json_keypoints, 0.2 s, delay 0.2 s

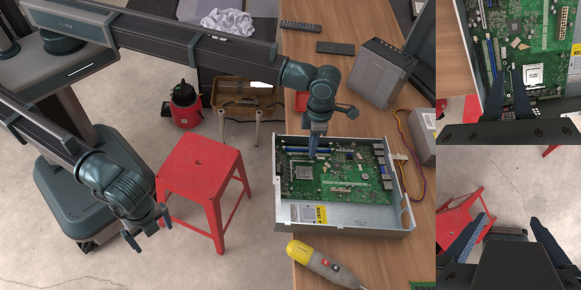R 748 28 802, 0 0 -100, 0 -100 0, 80. L 835 519 803, 11 -4 -99, 70 -71 10, 13. Camera 1094 -10 1574, -47 35 -81, 64 77 -4
{"right": {"points": [748.4, 28.4, 921.8, 748.2, 78.3, 801.7, 748.2, -21.7, 801.9]}, "left": {"points": [822.3, 523.2, 922.1, 846.9, 507.1, 804.6, 823.8, 530.4, 801.2]}}

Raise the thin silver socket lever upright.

{"right": {"points": [748.6, 28.5, 921.8, 748.4, 78.4, 801.8, 748.4, -21.6, 801.8]}, "left": {"points": [825.8, 521.7, 922.6, 850.3, 505.5, 805.1, 827.3, 528.8, 801.7]}}
